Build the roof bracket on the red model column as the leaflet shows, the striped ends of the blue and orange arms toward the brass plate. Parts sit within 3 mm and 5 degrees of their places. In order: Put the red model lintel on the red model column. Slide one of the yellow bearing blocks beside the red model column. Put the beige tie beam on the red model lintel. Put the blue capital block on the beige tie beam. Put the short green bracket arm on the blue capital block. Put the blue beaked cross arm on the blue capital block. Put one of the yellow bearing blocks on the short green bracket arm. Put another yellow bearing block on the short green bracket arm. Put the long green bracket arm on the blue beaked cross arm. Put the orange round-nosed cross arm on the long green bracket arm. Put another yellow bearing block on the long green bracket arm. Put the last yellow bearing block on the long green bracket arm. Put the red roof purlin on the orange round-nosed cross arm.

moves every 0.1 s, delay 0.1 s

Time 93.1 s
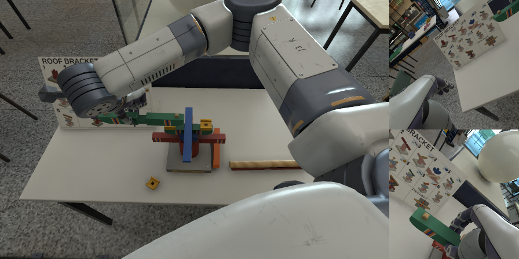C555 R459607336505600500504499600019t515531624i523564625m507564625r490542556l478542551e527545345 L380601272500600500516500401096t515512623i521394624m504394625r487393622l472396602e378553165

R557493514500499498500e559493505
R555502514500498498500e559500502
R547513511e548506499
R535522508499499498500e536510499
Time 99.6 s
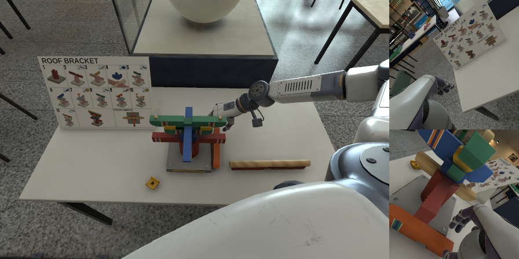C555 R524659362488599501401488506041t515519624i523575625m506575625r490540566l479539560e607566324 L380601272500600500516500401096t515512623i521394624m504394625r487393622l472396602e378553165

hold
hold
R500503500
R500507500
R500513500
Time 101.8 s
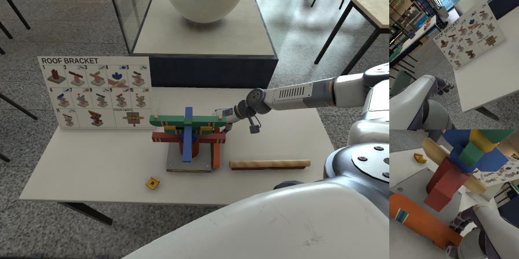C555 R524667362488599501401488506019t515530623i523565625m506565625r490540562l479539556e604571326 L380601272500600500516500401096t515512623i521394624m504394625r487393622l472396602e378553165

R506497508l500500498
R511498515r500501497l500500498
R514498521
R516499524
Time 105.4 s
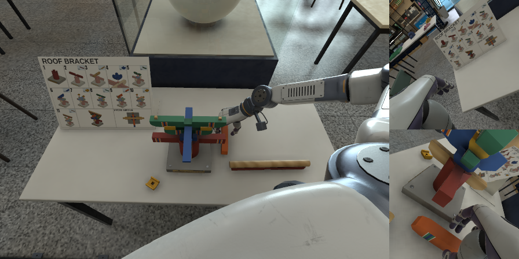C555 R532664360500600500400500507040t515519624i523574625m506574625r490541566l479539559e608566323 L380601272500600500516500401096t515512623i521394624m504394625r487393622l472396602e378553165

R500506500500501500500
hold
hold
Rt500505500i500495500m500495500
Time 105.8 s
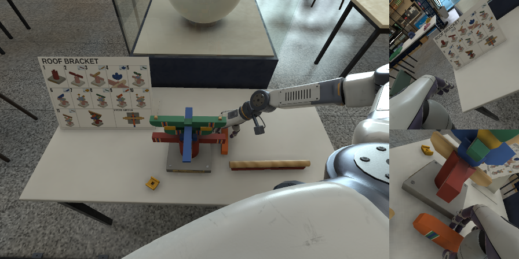C555 R532668360500600500400500508040t515519624i523574625m506574625r490541566l479539559e607568324 L380601272500600500516500401096t515512623i521394624m504394625r487393622l472396602e378553165

Rt500511500i500489500m500489500
Rt500511500i500489500m501489500
Rt500501500i500499500m501500500
Rt501506499i500498499m500498499r500500499l500500499
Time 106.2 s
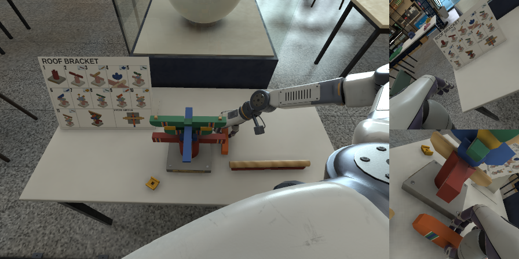C555 R532668360500600500400500508023t515528624i523565625m507565625r490541566l479539559e607568324 L380601272500600500516500401096t515512623i521394624m504394625r487393622l472396602e378553165

Rt501513496i499495498m499495497r500500497l500500497
Rt501516495i499492498m499492497
R500495501t501514496i499492498r500500497l501500497
R500489503m500492498r500500497l501501498
R500481510l501501498e501492501
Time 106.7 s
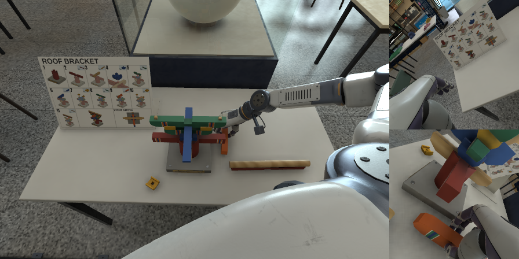C555 R532667360500600500400500508019t515531623i523565625m506565624r490541563l479539556e608568324 L380601272500600500516500401096t515512623i521394624m504394625r487393622l472396602e378553165

R499475520r500500497l500500498e499491503
R496470533500499500500l500500498e494493507
R493467540r499501497l500500498e490496510
R487463540500499500500e486494514
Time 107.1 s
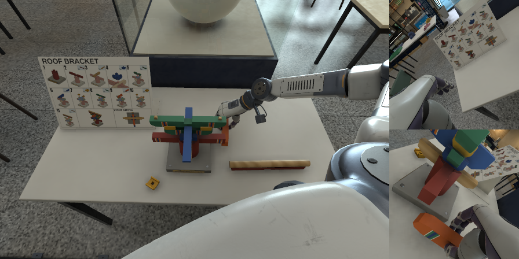C555 R532659367500600500400500508019t515530624i523564625m506564625r491541559l479540554e607565325 L380601272500600500516500401096t515512623i521394624m504394625r487393622l472396602e378553165

R482458536l500501498
R477453528500499500500
R475450521r500501499l500501499
R474448512500499500500
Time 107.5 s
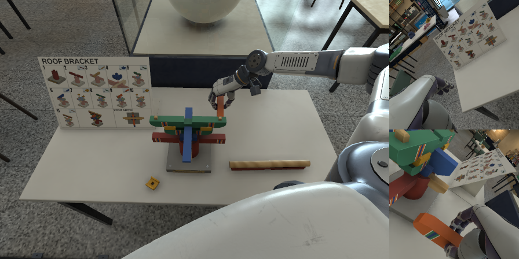C555 R525643381500600500400500507019t515530624i523564625m506564625r490541557l479541552e602562329 L380601272500600500516500401096t515512623i521394624m504394625r487393622l472396602e378553165

R474447505
R473447497500499500500e494482506
R474448490e495481505
R475449482500499500500e498482501
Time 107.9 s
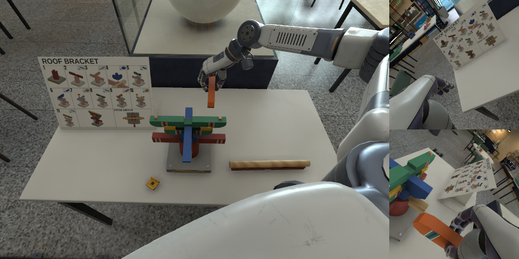C555 R515623384500600500400500505019t515530624i523564625m506564625r490542557l478541551e599557332 L380601272500600500516500401096t515512623i521394624m504394625r487393622l472396602e378553165

R476452476500499500500e500486500
R477455469e501487499
R479458464500499500500e502487498
R481464457e504486496
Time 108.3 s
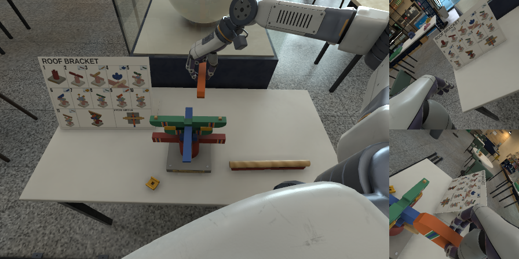C555 R505603375500600501400500504019t515530624i523564625m506564625r490542557l478541551e598551333 L380601272500600500516500401096t515512623i521394624m504394625r487393622l472396602e378553165

R483470453500499500500
R485480449
R487491446499499500500
R491507448499499500500
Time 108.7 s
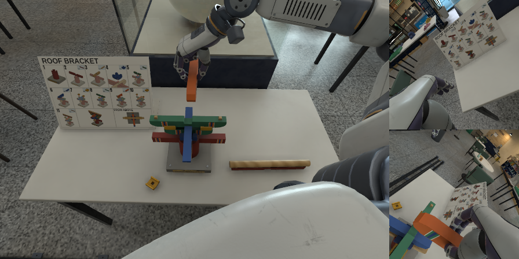C555 R499591357500600501400500503019t515530624i523564625m506564625r490542557l478541551e600546331 L380601272500600500516500401096t515512623i521394624m504394625r487393622l472396602e378553165

R494521455
R496534466500499500500
R498538478
R499532489499499501500
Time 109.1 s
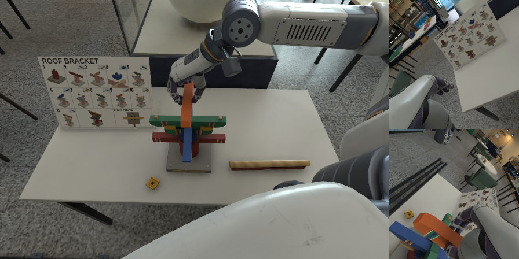C555 R496598339500600501400500502019t515530624i523564625m506564625r490542557l478541551e601548330 L380601272500600500516500401096t515512623i521394624m504394625r487393622l472396602e378553166

R500522495
R500510499
hold
R500500500
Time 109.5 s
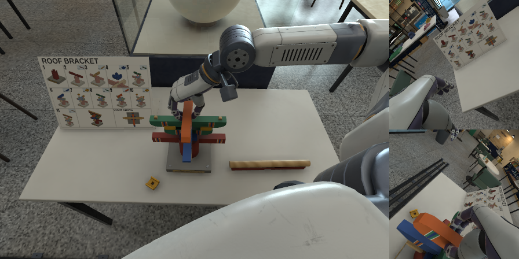C555 R496607336500600500400500501019t515530624i523564625m506564625r490542557l478541551e602551330 L380601272500600500516500401096t515512623i521394624m504394625r487393622l472396602e378553165

hold
hold
R500503500502499500500e500497500
R500506500
R499508499503499501500
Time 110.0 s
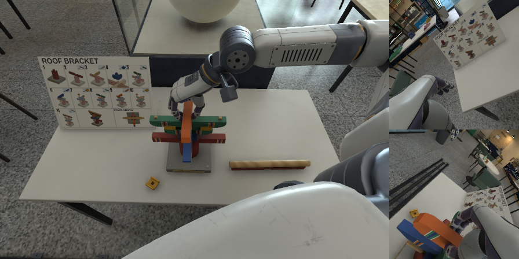C555 R496608336500600501400500501019t515530624i523564625m506564625r490542557l478541551e602550330 L380601272500600500516500401096t515512623i521394624m504394625r487393622l472396602e378553165

R499508499502499501500
R500507500
R501507501
R500510501
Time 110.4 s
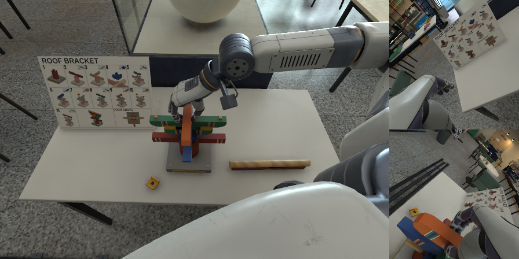C555 R496611336499600503400499500019t515530624i523564625m506564625r490542557l478541551e602551330 L380601272500600500516500401096t515512623i521394624m504394625r487393622l472396602e378553165

R500513500
R500513499
R500511500
R500507500t500513496m500492496r500501499l500501500
